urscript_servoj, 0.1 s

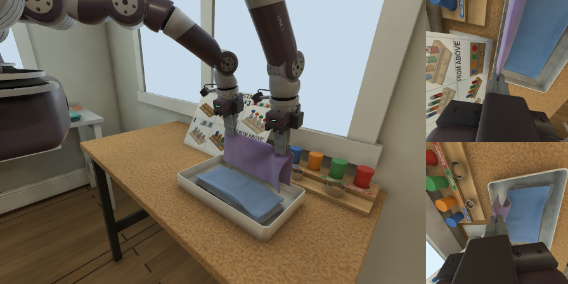R joints 11 65 -4 82 6 25 74, 589 -287 165, 21 0 -98, -98 0 -21, 5. L joints -31 78 -3 48 -9 47 -53, 595 -98 168, 21 1 -98, -98 -1 -21, 5. Torso joints 845. Base. Camera 73 -522 393, 67 65 -37, 70 -71 2
servoj([0.2007, 1.1354, -0.0726, 1.4393, 0.0987, 0.4351, 1.2837]) # right
rq_move(242) # right
servoj([-0.5359, 1.3628, -0.0446, 0.8299, -0.1591, 0.8163, -0.9301]) # left
rq_move(242) # left
set_torso([0.845])
set_base([0.000, 0.000, 0.0000])

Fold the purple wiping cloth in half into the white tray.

servoj([0.2055, 1.1245, -0.0507, 1.4779, 0.1288, 0.3710, 1.2493]) # right
servoj([-0.5461, 1.3328, -0.0113, 0.8857, -0.1868, 0.7474, -0.8935]) # left
set_base([0.000, 0.000, 0.0001])
